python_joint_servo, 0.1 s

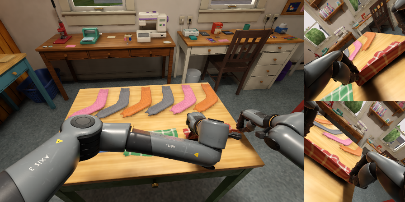R joints -25 66 9 123 46 -43 24, 495 -435 183, 18 1 -98, 98 4 18, 0, tips 16 33 123, 23 47 124, 6 45 123, -14 43 56. L joints 75 3 -87 88 25 -88 104, 497 -228 185, 18 -2 -98, -98 5 -18, 0, tips 16 -37 124, 24 -50 125, 6 -49 124, -14 -42 56. Torso joints 589. Base. Head -5 41. Camera 134 -8 687, 75 -7 -66, -9 -100 0
right.servo_j([-0.444, 1.147, 0.165, 2.146, 0.810, -0.751, 0.420])
right.gripper.move(0.000)
right.move_thumb(0.016, 0.033, 0.123)
right.move_index(0.023, 0.047, 0.124)
right.move_middle(0.006, 0.045, 0.123)
right.move_ring(-0.014, 0.043, 0.056)
left.servo_j([1.312, 0.061, -1.522, 1.538, 0.437, -1.537, 1.815])
left.gripper.move(0.000)
left.move_thumb(0.016, -0.037, 0.124)
left.move_index(0.024, -0.050, 0.125)
left.move_middle(0.006, -0.049, 0.124)
left.move_ring(-0.014, -0.042, 0.056)
torso.move(0.589)
base.move(0.000, 0.000, 0.000)
head.move(-0.089, 0.721)

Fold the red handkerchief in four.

right.servo_j([-0.515, 1.090, 0.185, 2.166, 0.758, -0.693, 0.395])
right.move_thumb(0.019, 0.053, 0.117)
right.move_index(0.023, 0.037, 0.120)
right.move_middle(0.006, 0.039, 0.120)
right.move_ring(-0.013, 0.043, 0.056)
left.servo_j([1.290, 0.056, -1.565, 1.567, 0.380, -1.561, 1.865])
left.move_thumb(0.019, -0.060, 0.115)
left.move_index(0.023, -0.038, 0.120)
left.move_middle(0.006, -0.040, 0.119)
left.move_ring(-0.013, -0.042, 0.056)
